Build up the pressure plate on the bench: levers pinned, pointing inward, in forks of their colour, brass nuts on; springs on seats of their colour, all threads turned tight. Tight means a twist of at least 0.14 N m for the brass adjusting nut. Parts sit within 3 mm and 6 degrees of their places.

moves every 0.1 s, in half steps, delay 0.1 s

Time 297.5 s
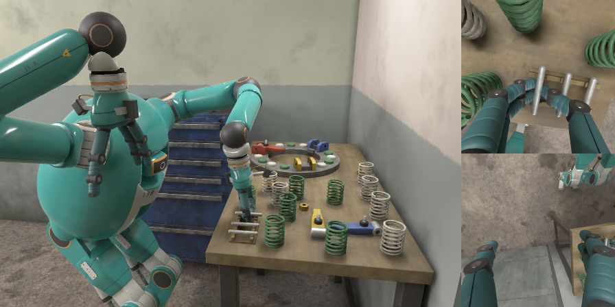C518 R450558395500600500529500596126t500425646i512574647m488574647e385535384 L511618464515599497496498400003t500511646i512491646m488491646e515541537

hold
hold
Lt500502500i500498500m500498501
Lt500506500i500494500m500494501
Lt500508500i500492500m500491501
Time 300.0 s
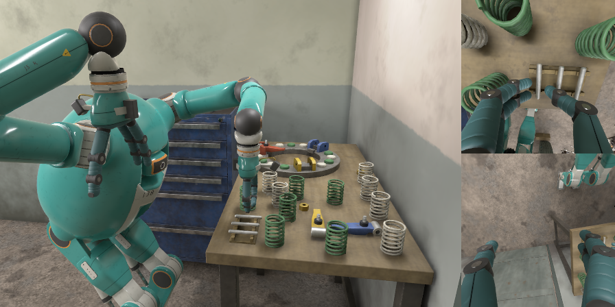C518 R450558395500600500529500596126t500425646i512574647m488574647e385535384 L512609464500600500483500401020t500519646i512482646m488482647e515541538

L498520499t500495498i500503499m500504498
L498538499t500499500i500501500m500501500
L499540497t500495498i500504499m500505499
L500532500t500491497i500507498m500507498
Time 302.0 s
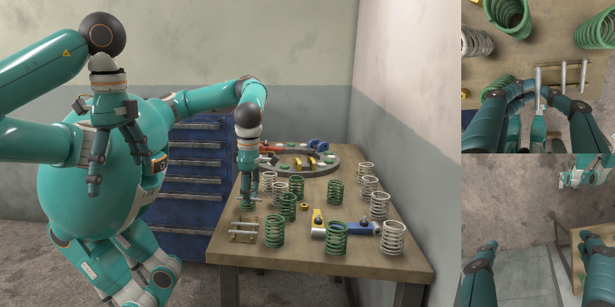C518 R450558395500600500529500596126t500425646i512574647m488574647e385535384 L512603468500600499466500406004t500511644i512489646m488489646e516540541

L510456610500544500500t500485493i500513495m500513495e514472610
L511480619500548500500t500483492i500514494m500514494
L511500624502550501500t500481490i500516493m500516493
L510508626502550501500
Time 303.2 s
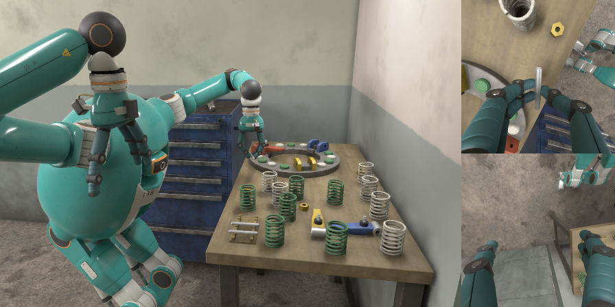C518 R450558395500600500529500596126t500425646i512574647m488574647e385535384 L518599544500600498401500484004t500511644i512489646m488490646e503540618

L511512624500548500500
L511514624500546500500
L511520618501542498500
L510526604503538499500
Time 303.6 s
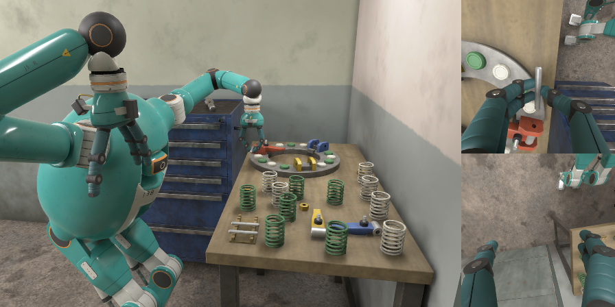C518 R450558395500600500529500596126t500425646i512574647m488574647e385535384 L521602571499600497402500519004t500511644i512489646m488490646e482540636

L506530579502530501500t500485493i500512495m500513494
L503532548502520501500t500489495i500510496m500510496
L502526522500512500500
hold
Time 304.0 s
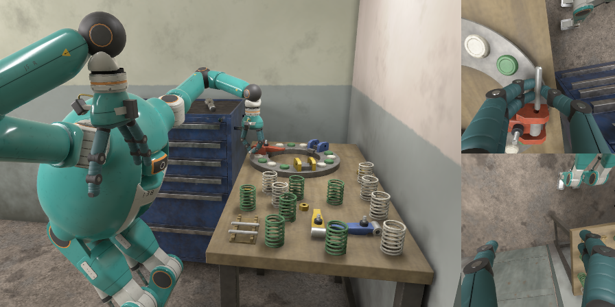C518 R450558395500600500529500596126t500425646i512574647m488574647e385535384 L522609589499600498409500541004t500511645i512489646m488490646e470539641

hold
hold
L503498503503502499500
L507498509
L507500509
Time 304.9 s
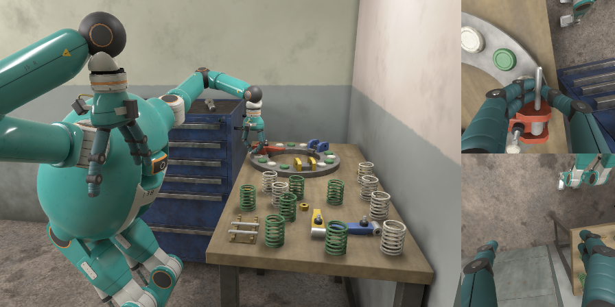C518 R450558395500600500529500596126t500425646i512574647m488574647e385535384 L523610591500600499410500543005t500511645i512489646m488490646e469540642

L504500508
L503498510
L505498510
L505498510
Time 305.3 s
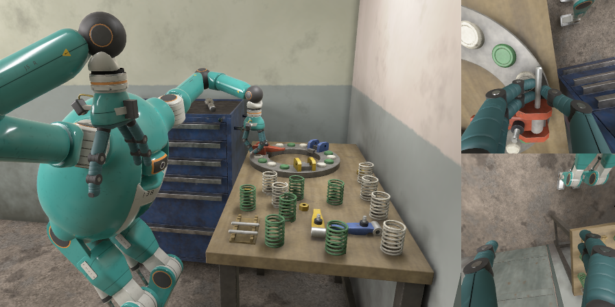C518 R450558395500600500529500596126t500425646i512574647m488574647e385535384 L524610593500600499410500543005t500511645i512489646m488490646e469540642

L505500510
hold
hold
L500498500t500488495m500511495
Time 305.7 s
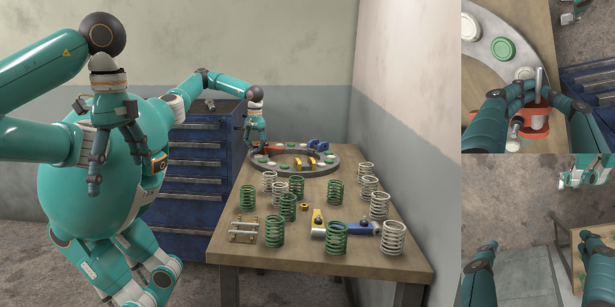C518 R450558395500600500529500596126t500425646i512574647m488574647e385535384 L525610595500600499410500543005t500511645i512489646m488489646e468540642

Lt500486493i500512495m500513494
Lt500489495i500509496m500510495
Lt500496499i500503499m500503499
L502500501t500501500i500499500m500499500
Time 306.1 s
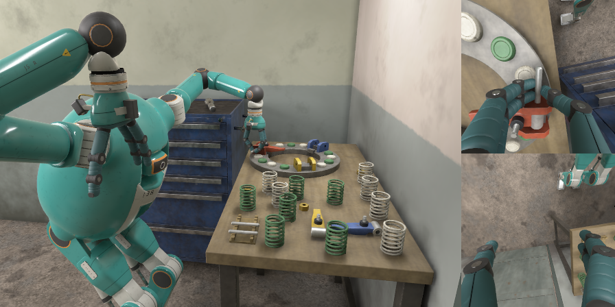C518 R450558395500600500529500596126t500425646i512574647m488574647e385535384 L525610595500600499410500543005t500511645i512489646m488490646e468540642

L501500503t500502500i500498500m500498500
Lt500503500i500497500m500497500
hold
Lt500502500m500497500
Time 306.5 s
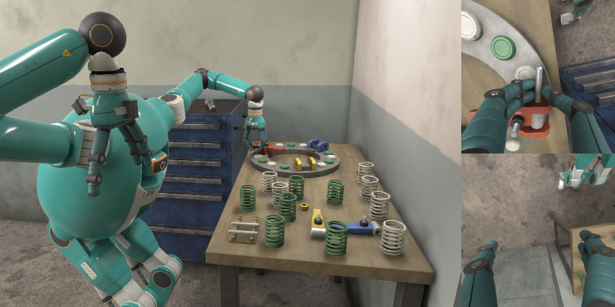C518 R450558395500600500529500596126t500425646i512574647m488574647e385534384 L525610595500600499410500543009t500514645i512487646m488487646e468540642

L499500497t500502500i500498500
L498500495
L495500485
L488500474t500501500
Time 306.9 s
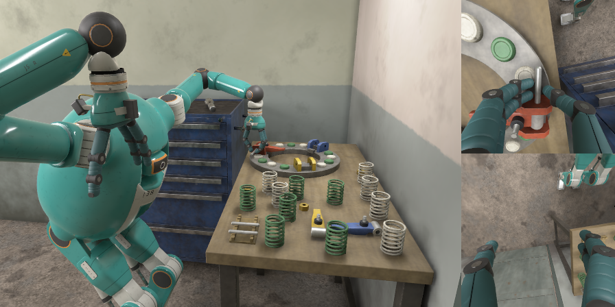C518 R450558395500600500529500596126t500425646i512574647m488574647e385535384 L525610594500600499410500543014t500516645i512485646m488485646e468540642

L479500458
L474500445503498499500
L471502451
L471504463
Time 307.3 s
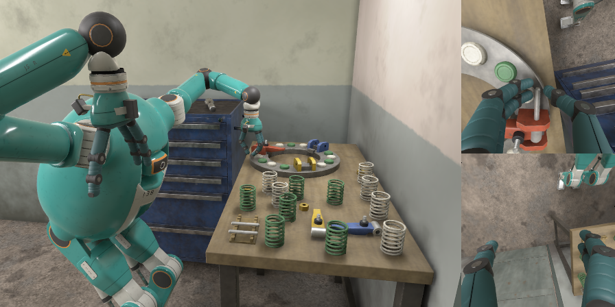C518 R450558395500600500529500596126t500425646i512574647m488574647e385535384 L520610585500600500409500542015t500517645i512484646m488485646e471540641

L474506484
L478506500
L490504509500498500500
L500500511
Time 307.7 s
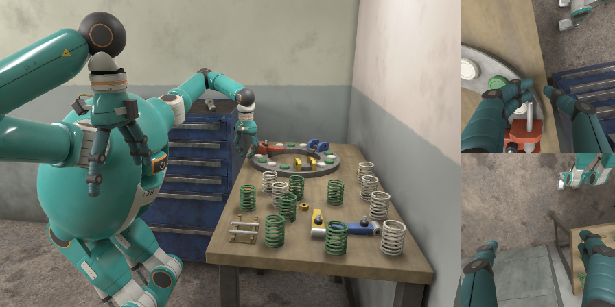C518 R450558395500600500529500596126t500425646i512574647m488574647e385535384 L515611582500600500409500542015t500517645i512484646m488485646e472540641

L506498513
L506498513
L507498515
L508496518
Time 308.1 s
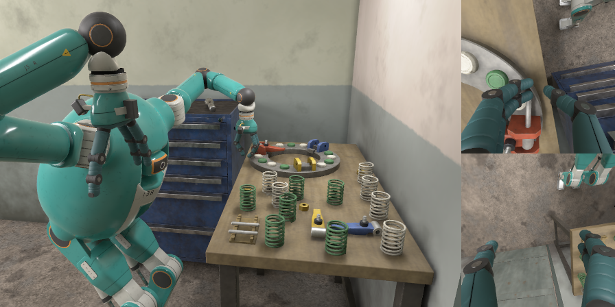C518 R450558395500600500529500596126t500425646i512574647m488574647e385535384 L516611585500600500409500541015t500517645i512484646m488485646e470540642

L511496523m500499500
L512498526
L512500526
L512500526
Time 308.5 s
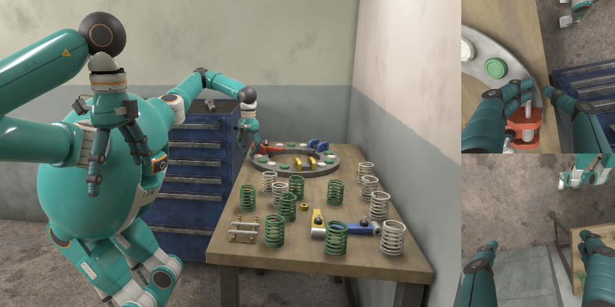C518 R450558395500600500529500596126t500425646i512574647m488574647e385535384 L518611590500600500409500541016t500517645i512484646m488484646e467540642

L512500524
L511500521
L506500517
L506500513
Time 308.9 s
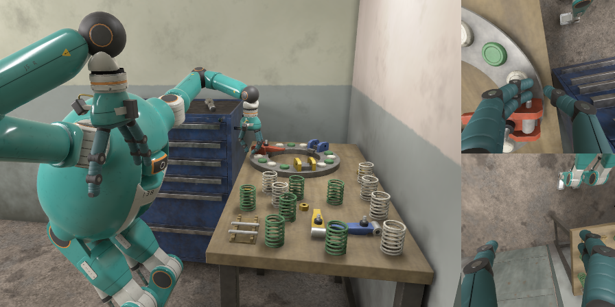C518 R450558395500600500529500596126t500425646i512574647m488574647e385535384 L521611595500600500409500541016t500517645i512484646m488484646e465539643

L504500508
L502500505
hold
hold
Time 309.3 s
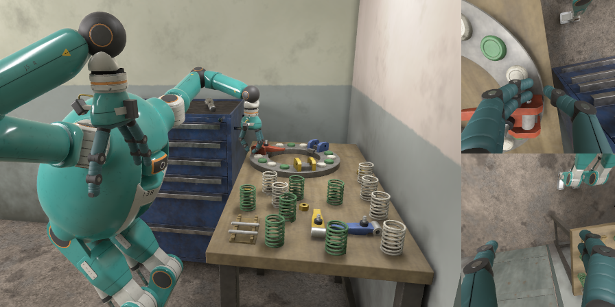C518 R450558395500600500529500596126t500425646i512574647m488574647e385535384 L522611596500600500409500541016t500517645i512484646m488484646e465539643

hold
L498492495t500503500i500497500m500497500
L496484488t500512500i500488500m500489500
L501478475t500520500i500480500m500481500
L506478455500502500500i500482500m500483500
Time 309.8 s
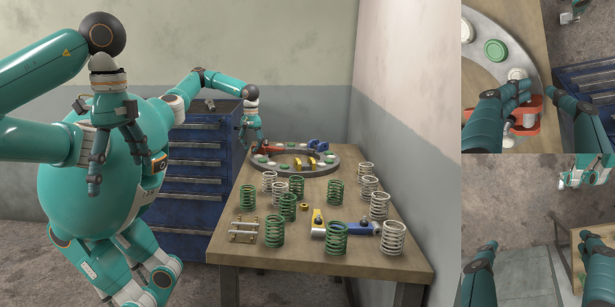C518 R450558395500600500529500596126t500425646i512574647m488574647e385535384 L521608595500600500409500541027t500523645i512479646m488478647e465539643

L512480423m500488500
L515480397500502500500
L519482381500504500500
L519484377500504500500
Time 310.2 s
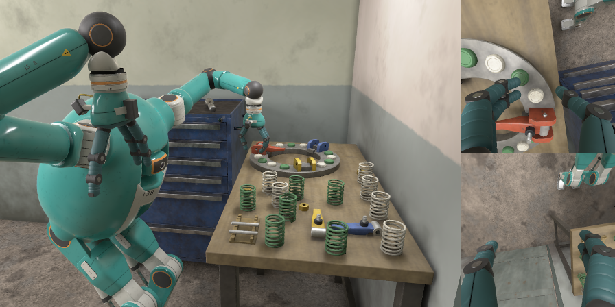C518 R450558395500600500529500596126t500425646i512574647m488574647e385535384 L524604577501600501410500543056t500537645i512464646m488464647e477540638

L519486375500504500500e601500425
L519488375498504499500
L519488375498504499500
L517488376
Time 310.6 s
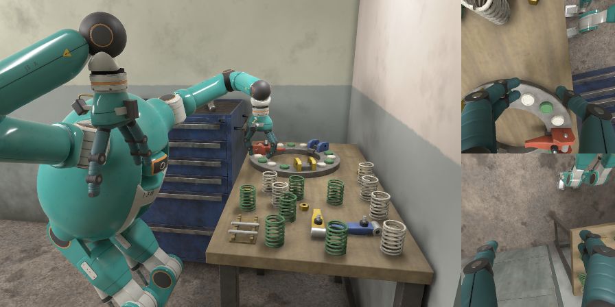C518 R450558395500600500529500596126t500425646i512574647m488574647e386535384 L528601553501600501411500545056t500537645i512464646m488464647e500541622

L519488375500504500500
L519488375500506500500e557498389
L519488375e544492382
L519486375498504499500
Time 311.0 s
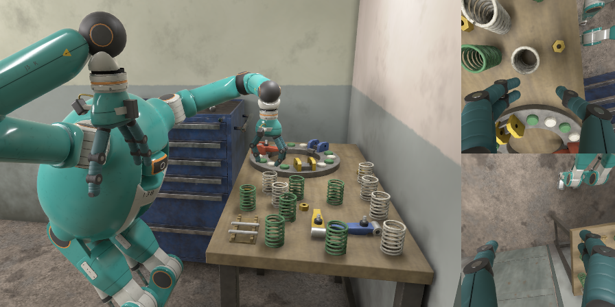C518 R450558395500600500529500596126t500425646i512574647m488574647e386535384 L532598522500600501412499548056t500537645i512464646m488464647e515541598

L517488376
L517488376498504499500
L519490375499504497500
L519494377499504497500
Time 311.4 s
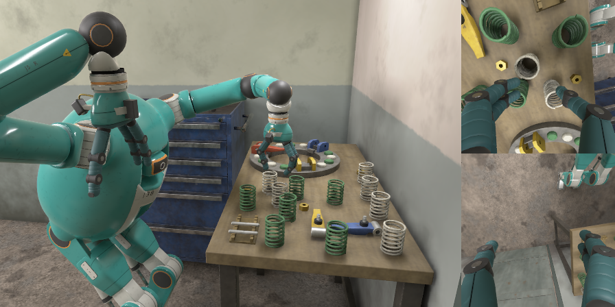C518 R450558395500600500529500596126t500425646i512574647m488574647e386535384 L536595495500600501414499551056t500537645i512464646m488464647e521541571

L517504387498504499500
L516512401
L512520434
L507524464501502498500
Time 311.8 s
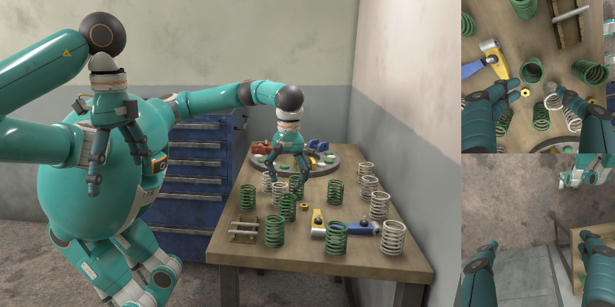C518 R450558395500600500529500596126t500425646i512574647m488574647e386535384 L539596474499600501415499552056t500537645i512464646m488464647e518544545

L505518487
hold
L502500501498500499500
hold
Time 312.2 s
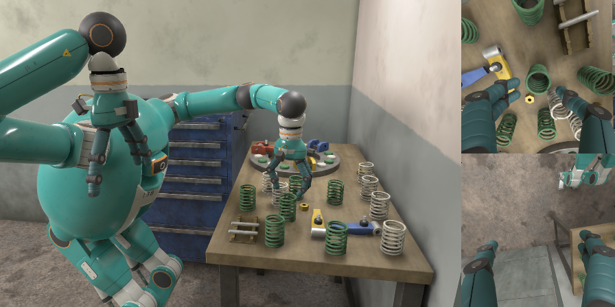C518 R450558395500600500529500596126t500425646i512574647m488574647e386535384 L540599469500600501415500553056t500537645i512464646m488464647e517546539

L500504500
L498520499t500493499i500505500m500505499
L496536500498500499500t500498500i500502500m500502500e505510508
L496540500t500490498i500507499m500508499
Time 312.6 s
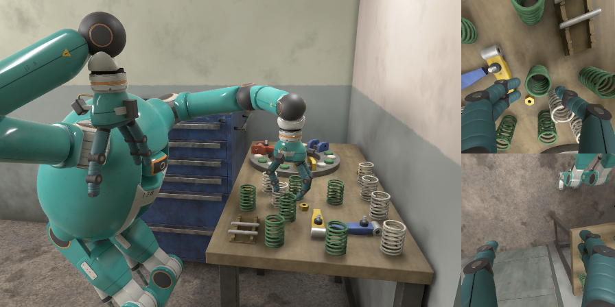C518 R450558395500600500529500596126t500425646i512574647m488574647e386535384 L540601469500600500415500553055t500536645i512464646m488464646e517547540

L500532500t500501500i500500501m500500501
L500518500t500502501i500499501
L500506500t500505501
Lt500503501i500499500m500499500
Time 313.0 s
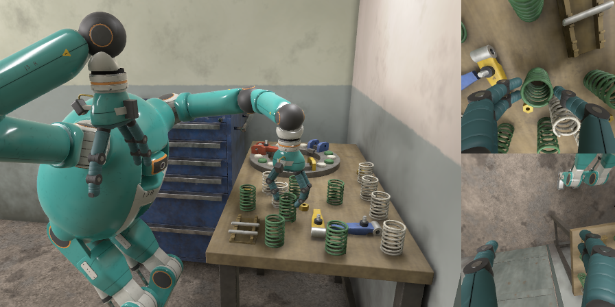C518 R450558395500600500529500596126t500425646i512574647m488574647e385535384 L540607469501600500415501553050t500534645i512466647m488467647e518549541

L500500500t500501500
Lt500496500i500505500m500505500
Lt500495500
Lt500495500i500505500m500505500
Lt500499500i500501500m500501500
Lt500487497i500510498m500510498
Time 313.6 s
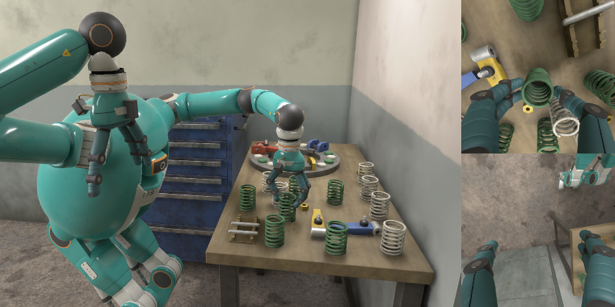C518 R450558395500600500529500596126t500425646i512574647m488574647e385535384 L540607469501600500415501553044t500531646i512470647m488471647e518549541

Lt500475491i500519494m500519494
L500496500t500470488i500524492m500523492
L500476500t500475491i500521494m500520494
L502450501t500476492
L504420508500492500500t500478493i500519495m500518495
L505398521500484500500t500479493i500518495
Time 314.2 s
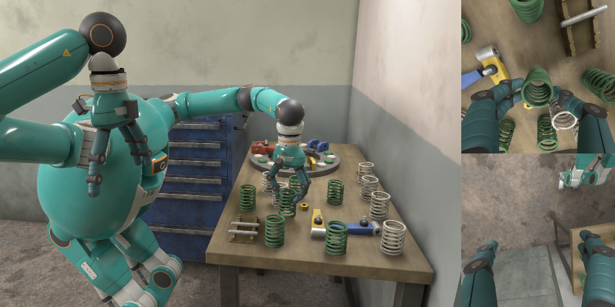C518 R450558395500600500529500596126t500425646i512574647m488574647e385535384 L540603469501600500415501553041t500529645i512471647m488472646e517547540

L510402553500478500500t500480494m500517496
L515422585500474500500i500517496m500516496
L521452608500472500500t500481495
L523478620500472500500e511482613
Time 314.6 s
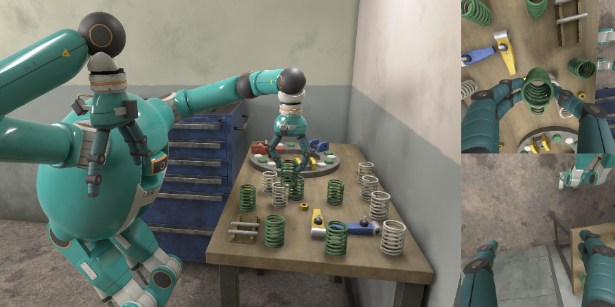C518 R450558395500600500529500596126t500425646i512574647m488574647e385535384 L542583480501600500408501539041t500530645i512471647m488472647e518537550

L524498624500470500500i500516496m500515496e505492617
L522504624502468501500t500482495i500515496e498502613
L522508624501466503500m500514496e492506606
L524506622499466502500t500483495i500514496e484500601
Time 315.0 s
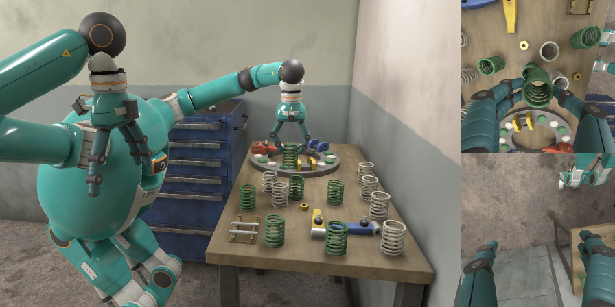C518 R450558395500600500529500596126t500425646i512574647m488574647e385535384 L547581506501600500402501518041t500530645i512471647m488472647e519535575

L524508624500466500500i500514497m500513497
L522508624502466501500
L523508622502466501500
L524508622502466501500
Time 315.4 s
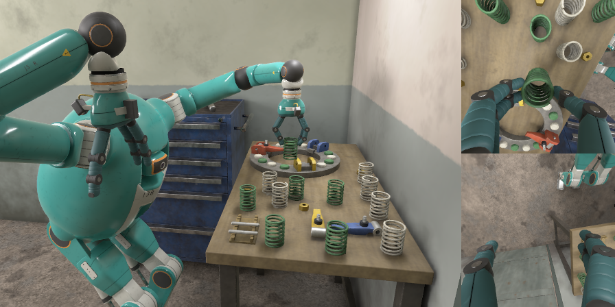C518 R450558395500600500529500596126t500425646i512574647m488574647e385535384 L552583533501600499400501492041t500530645i512471647m488472647e514536597

L524508622500466500500
L524508624500466500500e458504567
L522508624503466499500e459502559
L523506622503466499500e462504550
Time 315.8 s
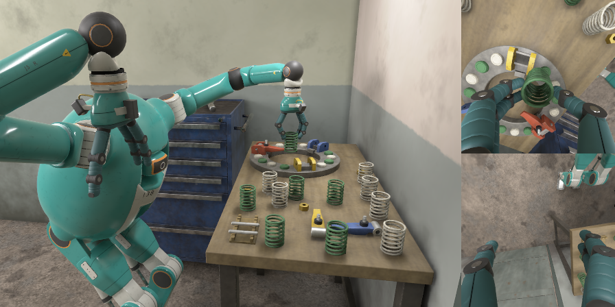C518 R450558395500600500529500596126t500425646i512574647m488574647e385535384 L556585557500600499405500469041t500530645i512471647m488472647e506538614

L524508622500466500500t500484496i500513497e464506544
L524508622500466500500e466510539
L523508622503468499500e472506530
L523508622503470499500e479504522
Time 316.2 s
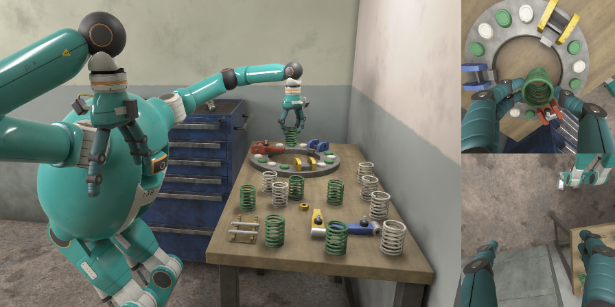C518 R450558395500600500529500596126t500425646i512574647m488574647e385535384 L562587587501600500418500443042t500530645i512471647m488472647e498540624

L524510622500470500500m500512497
L523514622500472500500
L521522610503476499500
L517528592503480499500
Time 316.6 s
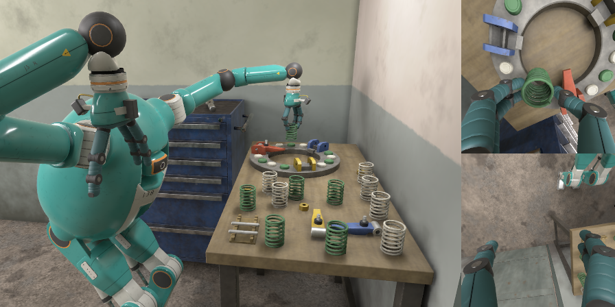C518 R450558395500600500529500596126t500425646i512574647m488574647e385535384 L567590614500600500432500426042t500530645i512471647m488472647e494541627

L511530562502484501500
L507528533500490500500
L504516512501496498500
hold
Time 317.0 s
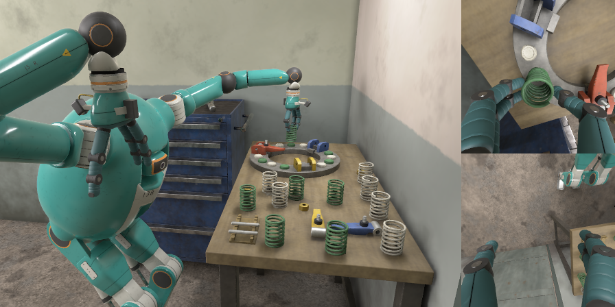C518 R450558395500600500529500596126t500425646i512574647m488574647e385535384 L570596628500600500442500419042t500530645i512471647m488472647e495544627

hold
hold
L501510498
L503520499501500503500
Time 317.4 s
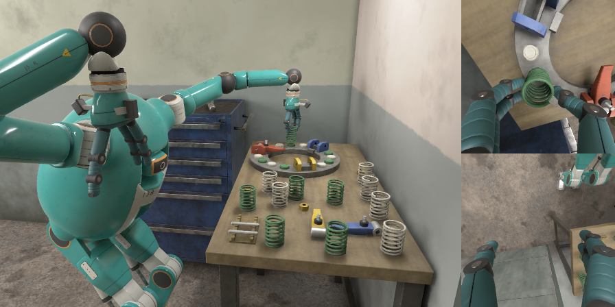C518 R450558395500600500529500596126t500425646i512574647m488574647e385535384 L570597629501600501442501418042t500530645i512471647m488472647e495544628

L502520501
L500514500500500500500
L498508499
hold
